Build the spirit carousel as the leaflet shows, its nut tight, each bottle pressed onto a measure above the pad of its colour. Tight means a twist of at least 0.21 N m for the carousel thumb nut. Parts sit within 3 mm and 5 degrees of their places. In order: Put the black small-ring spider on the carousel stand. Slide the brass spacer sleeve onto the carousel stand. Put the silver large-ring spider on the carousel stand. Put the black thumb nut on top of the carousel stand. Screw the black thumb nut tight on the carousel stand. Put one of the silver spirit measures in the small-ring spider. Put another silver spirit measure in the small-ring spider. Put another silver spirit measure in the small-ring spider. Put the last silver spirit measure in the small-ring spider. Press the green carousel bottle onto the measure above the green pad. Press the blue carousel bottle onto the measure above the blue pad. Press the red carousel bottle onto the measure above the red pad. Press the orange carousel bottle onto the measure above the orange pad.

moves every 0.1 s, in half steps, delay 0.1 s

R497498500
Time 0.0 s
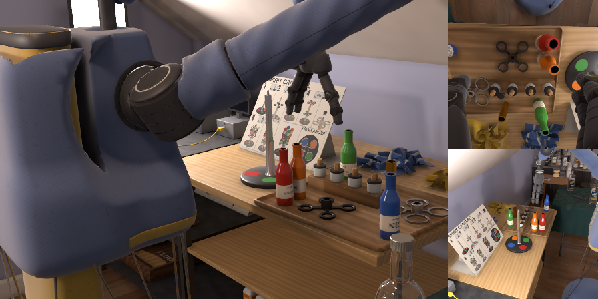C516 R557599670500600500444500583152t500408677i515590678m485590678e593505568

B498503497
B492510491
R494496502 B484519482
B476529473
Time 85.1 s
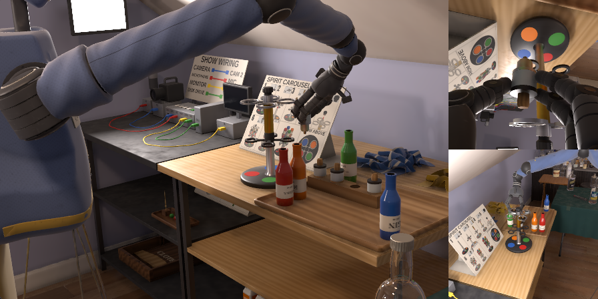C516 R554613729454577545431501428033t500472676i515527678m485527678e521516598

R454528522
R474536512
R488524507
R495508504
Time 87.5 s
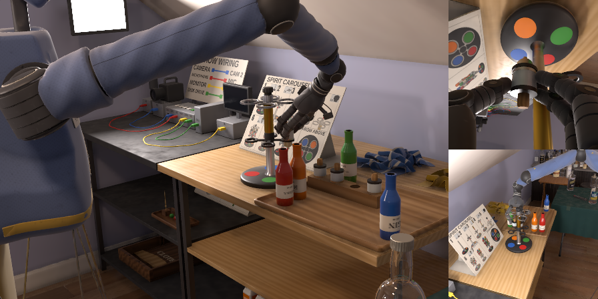C516 R545626734455578544431501427034t500471677i515527678m485528678e524522600

Rt500502500i500499500m500498500
R497496502t500499500i500501500m500501500
Rt500498500i500502500m500502500
Rt500497500i500503500m500503500
Rt500496500i500504500m500504500
Rt500495500i500505500m500504500
hold
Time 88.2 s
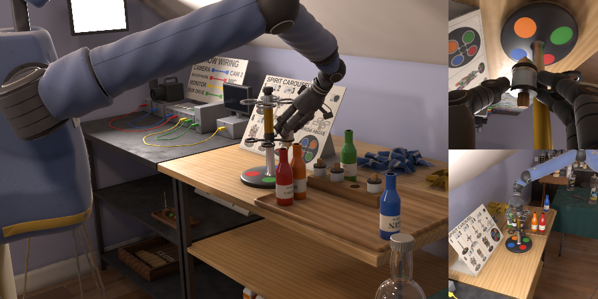C516 R545626734455578544431501427042t500467677i515531678m485532678e524522600

hold
R510490490
R525482476
R537474462
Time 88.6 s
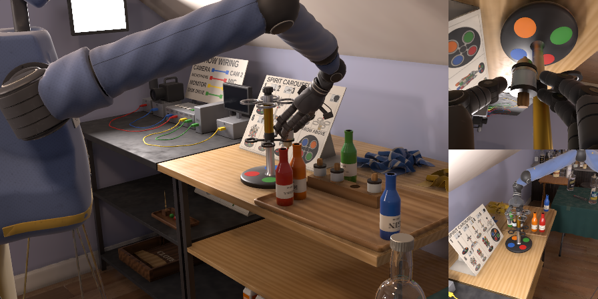C516 R547625732455578544431501427047t500464677i515534678m485533678e523521598

R544474455t500499499i500502500m500502499
R556474441500504500500
R563480428500512500500t500497500i500503500m500503500
R555498417501522502500
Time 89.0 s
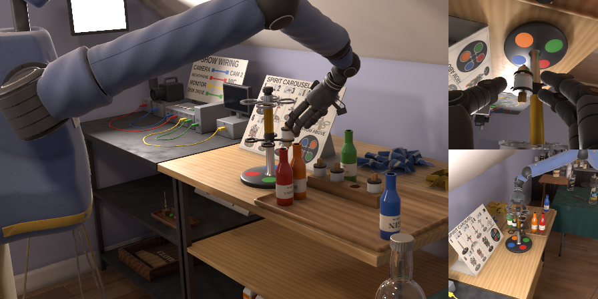C516 R558620721456577545430501429049t500463676i515535678m485535678e523519590

R541522414502530503500t500497500i500503500m500503500e508530397
R535548414502530503500t500498500
R535564419502524503500m500502500
R527574442502520503500
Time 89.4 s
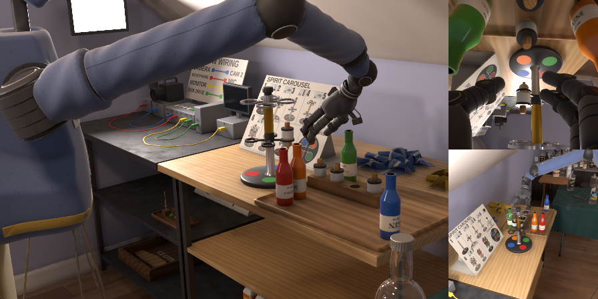C516 R567627704464576554417501444055t500460676i515538678m485538678e524526569

R516572468501518502500
R500558497500512500500
R491540514
R491520514
